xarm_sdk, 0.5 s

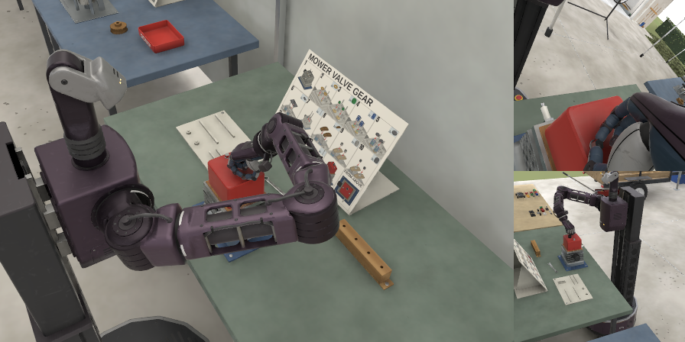R 380 8 207, 1 -1 -100, -52 85 -2, 1, tips 15 28 90, 16 47 91, 6 36 59, -8 34 53, -18 33 48. Base. Camera -36 -748 1080, 37 61 -70, 86 -51 1
arm.set_servo_cartesian([380.0, 8.1, 207.3, -179.0, 0.0, -148.4])
arm.set_gripper_position(14)
arm.move_thumb(14.5, 28.0, 89.8)
arm.move_index(15.7, 47.4, 91.1)
arm.move_middle(5.6, 36.4, 59.4)
arm.move_ring(-8.1, 34.0, 53.1)
arm.move_little(-17.7, 32.7, 47.9)
base.move(0.0, 0.0, 0.0)

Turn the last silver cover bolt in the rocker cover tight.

arm.set_servo_cartesian([381.5, 5.7, 207.2, -179.7, 0.4, -197.0])
arm.set_gripper_position(5)
arm.move_thumb(15.3, 35.8, 86.9)
arm.move_index(17.1, 38.9, 87.2)
arm.move_middle(5.7, 36.4, 55.1)
arm.move_ring(-8.0, 33.9, 49.8)
arm.move_little(-17.5, 32.8, 45.2)
base.move(0.1, 0.0, 0.0)
